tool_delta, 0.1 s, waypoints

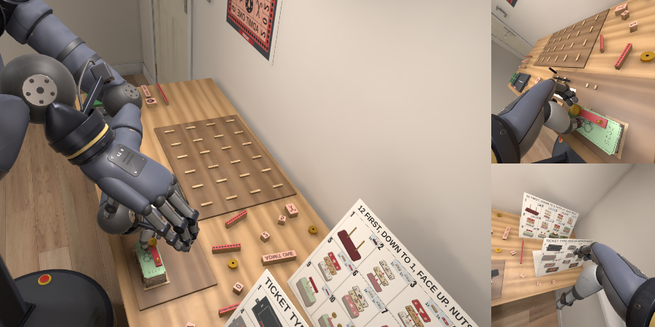R -94 417 362, 0 100 0, 98 0 -18, 96, tips 15 -12 123, 21 106 124, 4 106 125, -13 107 122, -28 104 102. L -164 808 638, 0 100 0, -27 0 -96, 31, tips 15 -24 124, 24 -69 125, 6 -70 125, -10 -41 66, -22 -39 59. Base. Camera 882, 6 64 77, 100 -10 0

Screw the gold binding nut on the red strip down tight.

R501500500t500500500 L501499500500500500499t500499500m500500500r500500500l501500500 B500500500
